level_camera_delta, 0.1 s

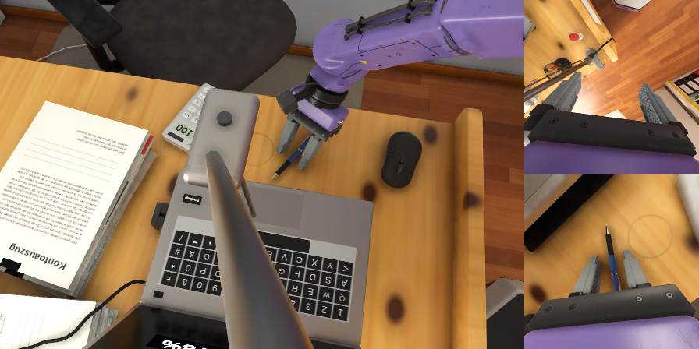R 44 693 359, -33 87 -38, -74 1 67, 39. L 247 364 -226, 0 100 0, 56 0 -83, 94. Camera 712, -2 91 42, 100 2 0

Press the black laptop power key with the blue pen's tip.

R500500500500500500501
